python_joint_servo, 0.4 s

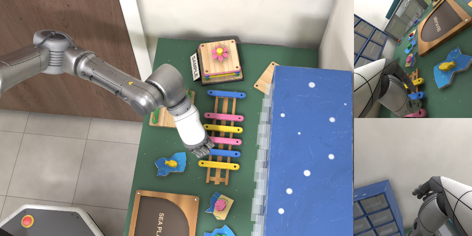R joints 68 59 -43 136 -144 90 -51, 580 -91 397, 53 58 -63, 81 -56 17, 104, tips 9 -10 133, 25 112 135, 7 113 135, -11 113 131. L joints 9 48 -16 115 60 -61 -42, 574 331 44, 30 10 -95, -40 92 -3, 10, tips 16 -32 134, 17 -69 135, 7 -47 80, -11 -43 71. Torso joints 707. Base. Camera 649 -185 1348, -10 41 -90, 99 9 -7
right.servo_j([1.194, 1.033, -0.756, 2.372, -2.513, 1.575, -0.895])
right.gripper.move(0.104)
right.move_thumb(0.009, -0.010, 0.133)
right.move_index(0.025, 0.112, 0.135)
right.move_middle(0.007, 0.113, 0.135)
right.move_ring(-0.011, 0.113, 0.131)
left.servo_j([0.153, 0.841, -0.286, 2.001, 1.039, -1.059, -0.727])
left.gripper.move(0.010)
left.move_thumb(0.016, -0.032, 0.134)
left.move_index(0.017, -0.069, 0.135)
left.move_middle(0.007, -0.047, 0.080)
left.move_ring(-0.011, -0.043, 0.071)
torso.move(0.707)
base.move(0.000, 0.000, 0.000)

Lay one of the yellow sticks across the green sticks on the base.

right.servo_j([1.194, 1.033, -0.756, 2.373, -2.512, 1.575, -0.895])
left.servo_j([0.341, 0.844, -0.394, 1.845, 1.272, -1.094, -1.078])
left.move_index(0.016, -0.069, 0.135)
left.move_ring(-0.011, -0.043, 0.070)
